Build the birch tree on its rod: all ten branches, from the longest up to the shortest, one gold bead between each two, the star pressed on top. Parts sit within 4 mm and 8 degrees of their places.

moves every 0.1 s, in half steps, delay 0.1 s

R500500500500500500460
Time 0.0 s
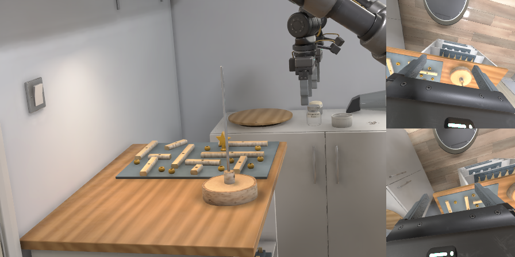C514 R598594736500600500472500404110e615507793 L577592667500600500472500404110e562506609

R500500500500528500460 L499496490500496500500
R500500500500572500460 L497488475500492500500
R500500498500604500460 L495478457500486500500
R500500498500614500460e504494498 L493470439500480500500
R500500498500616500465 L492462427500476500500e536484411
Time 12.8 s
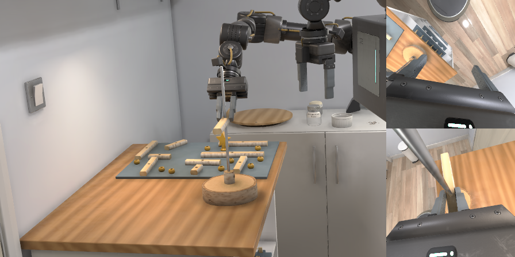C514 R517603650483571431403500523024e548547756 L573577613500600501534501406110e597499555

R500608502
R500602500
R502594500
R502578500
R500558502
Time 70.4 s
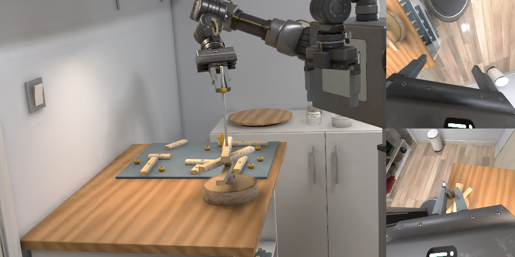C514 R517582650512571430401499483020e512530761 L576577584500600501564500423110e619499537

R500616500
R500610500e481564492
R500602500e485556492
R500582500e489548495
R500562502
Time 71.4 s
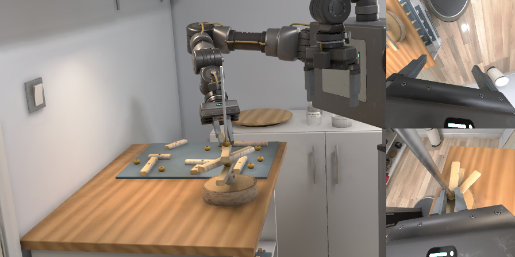C514 R517615650512571430401500483020e506550759 L576577584500600501564500423110e619499537

R500500500500500500519
hold
hold
hold
hold
hold
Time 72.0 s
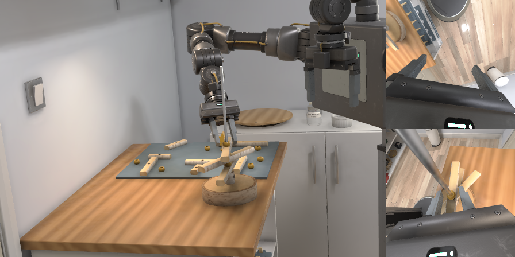C514 R517615650512571430401500483039e506550759 L576577584500600501564500423110e619499537

R499492508
R498480522
R488474537500502500500
R476478552500506500500
R466488553500516498500
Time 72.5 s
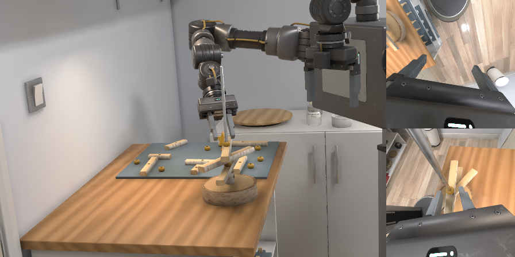C514 R514611657510571430401500485039e509548767 L576577584500600501564501423110e619499537

R463498544500528500500
R464506534500536500500
R467510529500540500500
R467510525500542500500
R469510523500540500500e505496509
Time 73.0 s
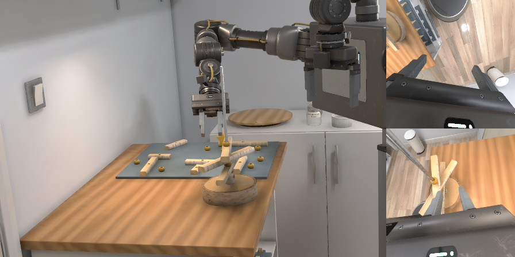C514 R505612666489570430401500516039e513550775 L576577584500600501564501423110e619499537

R469512525500540500500
R471512523500540500500
R471514523502540500500
R471512523502540500500
R471514523500540500500
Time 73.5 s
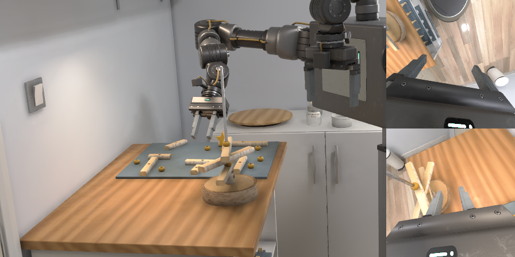C514 R497615672466571438413500549039e513549775 L576577584500600501564500423110e619499537

R471516523500540500500
R471518525500540500500
R471518525500540502500e483480458
R471520525502538502500e485480458
R471522523502532500500e484488460
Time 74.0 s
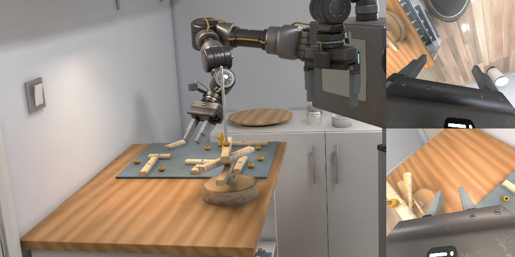C514 R491619677448570452432500574039e510547769 L576577584500600501564500423110e619499537

R473522523502524500500e490498477
R475522521500514500500
R482516518
R491508511
hold
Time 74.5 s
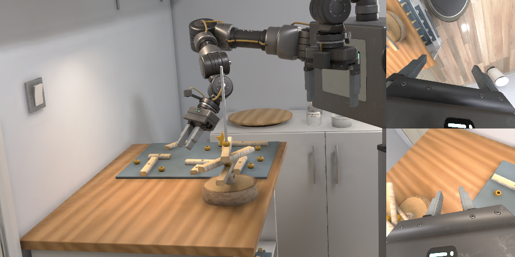C514 R485624682441571460444500583039e509549766 L576577584500600501564500423110e619499537

hold
hold
hold
B500500499
B498500493
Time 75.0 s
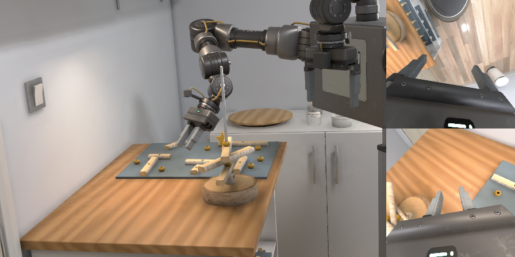C514 R485624682441571460444500583039e509549767 L576577584500600501564500423110e619499537

R500500500 B493500480
R502500502 B487500466
L501498506 B482501455
R503498506 B477501445
R504498504500502500500 B474501438
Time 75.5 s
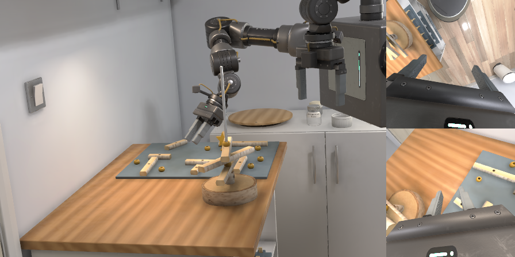C514 R495624707436571470457500590039e532549787 L570577596500600501552500415110e605499543

B473501435
R502498498 B472501430
B472501429
B473501431
L502498502 B476501438
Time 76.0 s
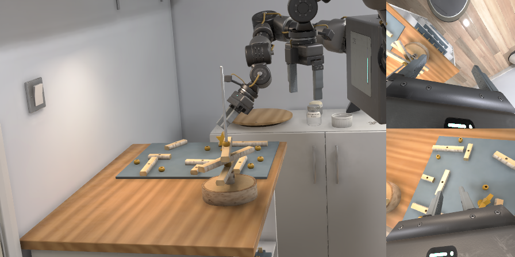C514 R523624745430571488483500598039e578548812 L566577618500600500528500404110e587499558

B479501446
B483500457
R496500496 B489500470
L498502496 B494500483
hold
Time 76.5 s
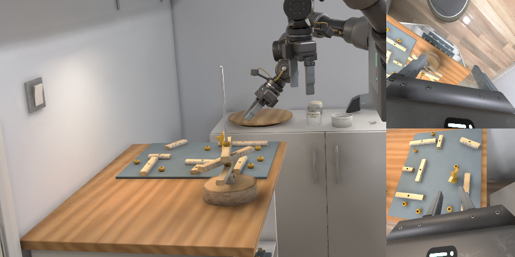C514 R541624761429571497496500600039e604548820 L567577630500600500515500401110e579499567

R494502497
R496500498500498500500 L498500498
hold
hold
hold
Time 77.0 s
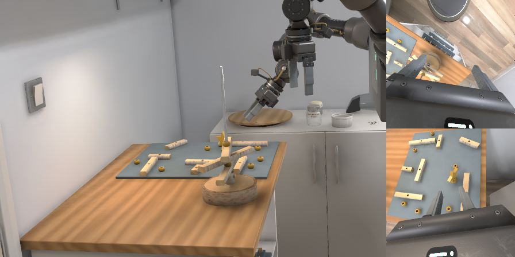C514 R541624761429571497496500600039e606549820 L567577630500600501514500401110e579499567

hold
hold
hold
R502500500
R500502502
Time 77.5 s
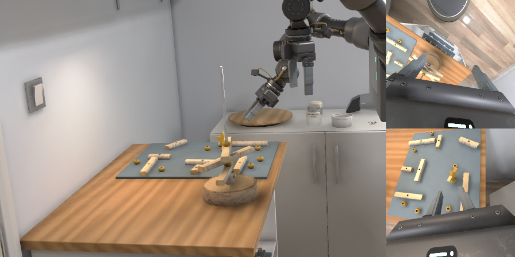C514 R541624761429571497496500600039e606549820 L567577630500600501514500401110e579499567

R499510506500506500500
R497520512500512500500
R496528516500518500500
R496534520500522500500
R495538524500526500500
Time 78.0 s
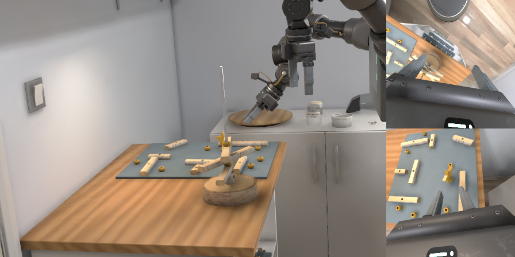C514 R540629765429571505507500600039e602551818 L567577630500600501514500401110e579499567

R495542526500528500500
R495542526500524500500
R497540524502516500500
R498530520502508500500
R499520512
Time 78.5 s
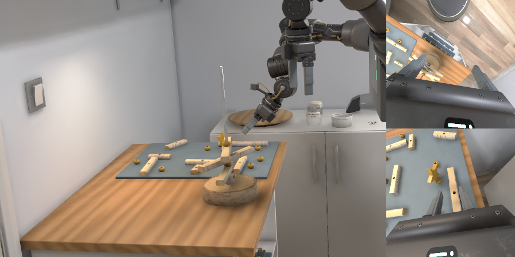C514 R539639770431571517524500597039e596556813 L567577630500600501514500401110e579499567

hold
R500502502
hold
hold
hold
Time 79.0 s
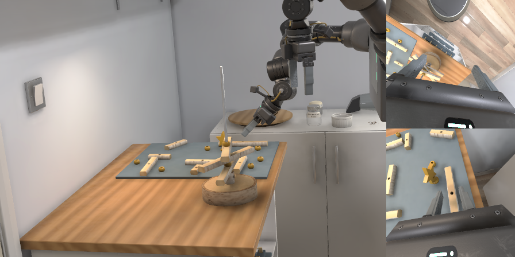C514 R539640771431571517524500597039e597557814 L567577630500600501514501401110e579499567

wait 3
R502500498
hold
hold
R498502500
R494514501e498506500
R488528503
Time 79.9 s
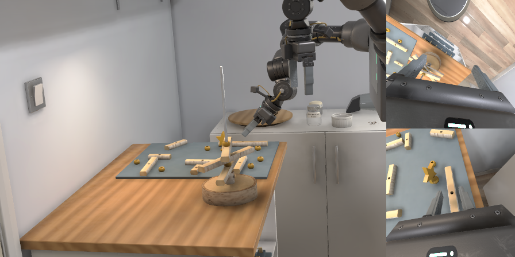C514 R539641771431571517524500597039e597558814 L567577630500600501514500401110e579499567

R486538502
R488540503
R494528501
R498516502
R500506500
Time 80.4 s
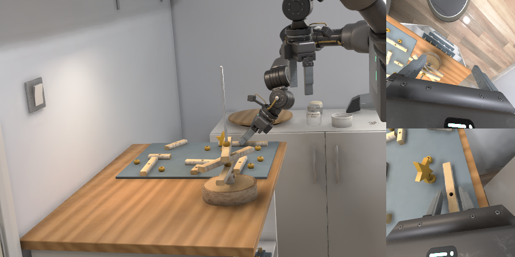C514 R536649772431571517524500597039e597564814 L567577630500600500514500401110e579499567

hold
hold
R500500500500502500461
hold
hold
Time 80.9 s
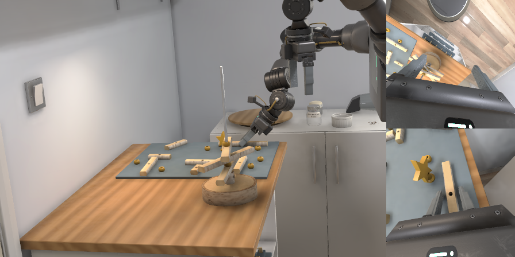C514 R536650772431571518525500597039e597564814 L567577630500600501514500401110e579499567

hold
hold
hold
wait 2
R500478500
R500454500
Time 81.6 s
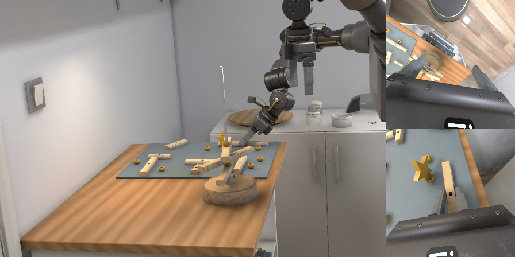C514 R536649772431571518525500597024e597564814 L567577630500600500514500401110e579499567

R500428500e494440495
R500412498500498500500e498426496 Le500500500
R498398498500494500500e512418501
R500392500500490500500
R500382500500486500500
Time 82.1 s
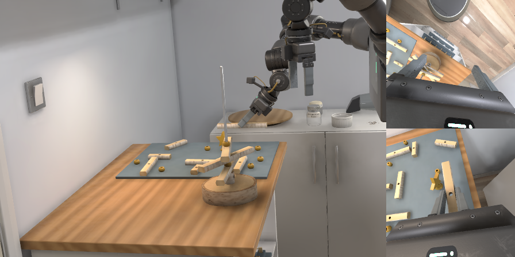C514 R536626771430570515521500598024e599546815 L567577630500600501514501401110e579499567

R502386500500484498500
R500386500500482500500
R498388500500482500500e558442521
R498386500500482500500e559442517
R498386498500480500500e555448512
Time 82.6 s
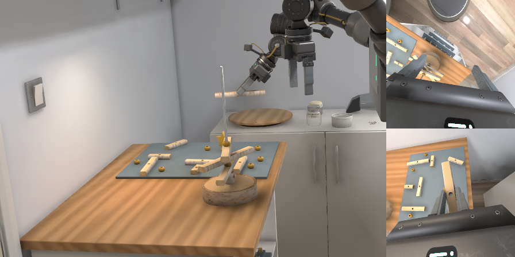C514 R536597771429571504506500600024e613530820 L567577630500600501514500401110e579499567

R499386494500480500500e551456510
R498390486500480500500e540458502
R494400463500478500500e517456488
R489410436500478500500e495450473
R483430414500478500500e472452459
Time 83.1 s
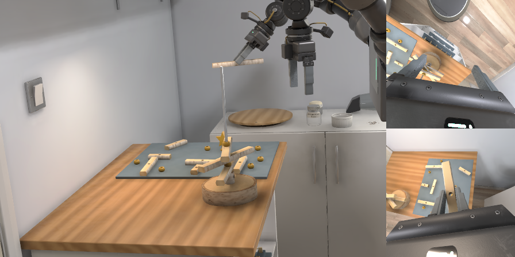C514 R535570764430571490487500599024e620518819 L567577630500600500514500401110e579499567

R481444401500478500500e463456454
R479458395500478500500e455462449
R480464391500478502500e452466444
R480470389500478502500e450472440
R480476387500478500500e450476440
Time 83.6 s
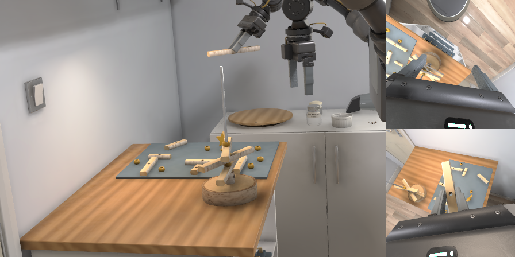C514 R530559738433571477468500595024e609509805 L567577630500600500514500401110e578499567

R480482387498478500500e450482438
R481484385498478500500e451484434
R480488387500478500500
R480488387500478502500
R482490387500480502500
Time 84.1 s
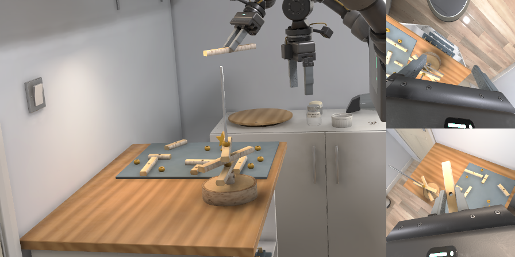C514 R525555709439571465450500587024e597505787 L567577630500600500514500401110e579499567

R482492385500480500500
R481492385500482500500e461494417
R480494389498484502500e465496418
R480496389498484502500e467500414
R482498391500484500500
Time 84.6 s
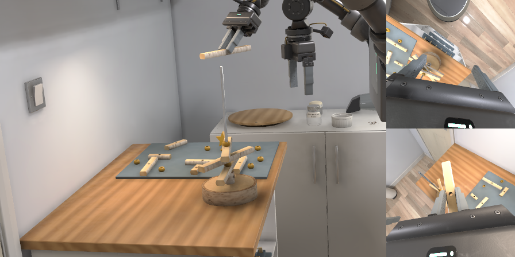C514 R521554679445571455437500578024e587504766 L567577630500600500514500401110e579499567

R484498406500488500500
R486498424500492502500
R492498449
R495498471
R499498490
